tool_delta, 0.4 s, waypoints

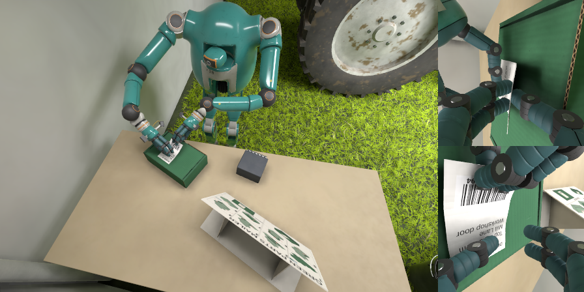R -244 776 490, 60 67 -45, 56 -74 -36, 28, tips 0 -23 145, 12 22 147, -12 23 146. L -210 783 556, -64 46 -62, 24 88 42, 0, tips 0 7 145, 12 -5 145, -12 -7 146. Base. Camera 898, 0 83 56, 100 0 0

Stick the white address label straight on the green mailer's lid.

R500488510500499500498t500501500i500499500m500498500 L501500500500500500501t500494498i500507496m500507497 B500500500
